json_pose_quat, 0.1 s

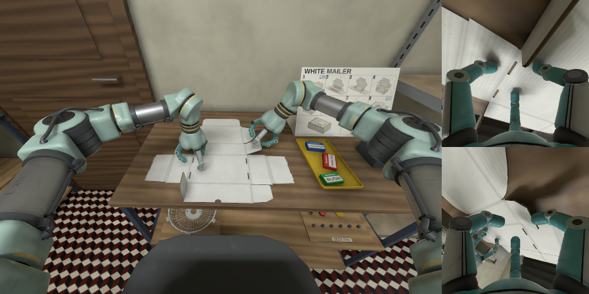R 619 -135 48, 1 49 -87, -87 -42 -25, 46, tips 0 -28 133, 32 19 134, -25 14 132. L 543 103 14, 0 0 -100, 86 -50 -1, 66, tips 0 40 143, 36 -21 143, -35 -21 143. Base. Head 1 42. Camera 104 -2 474, 75 1 -66, 1 -100 0
{"right": {"position": [0.619, -0.135, 0.048], "rotation": [0.223, -0.833, 0.492, 0.124], "gripper": 0.046, "thumb": [0.000, -0.028, 0.133], "index": [0.032, 0.019, 0.134], "middle": [-0.025, 0.014, 0.132]}, "left": {"position": [0.543, 0.103, 0.014], "rotation": [0.003, -0.867, -0.498, 0.001], "gripper": 0.066, "thumb": [0.000, 0.040, 0.143], "index": [0.036, -0.021, 0.143], "middle": [-0.035, -0.021, 0.143]}, "base": [0.000, 0.000, 0.000], "head": [0.011, 0.726]}

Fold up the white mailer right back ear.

{"right": {"position": [0.618, -0.110, 0.060], "rotation": [0.261, -0.823, 0.482, 0.150], "gripper": 0.033, "index": [0.014, 0.009, 0.128], "middle": [-0.024, 0.014, 0.132]}, "left": {"position": [0.544, 0.102, -0.005], "rotation": [0.001, -0.868, -0.496, 0.000], "gripper": 0.064, "thumb": [0.000, 0.039, 0.143], "index": [0.036, -0.016, 0.144], "middle": [-0.039, -0.015, 0.145]}, "base": [0.000, 0.000, 0.001]}
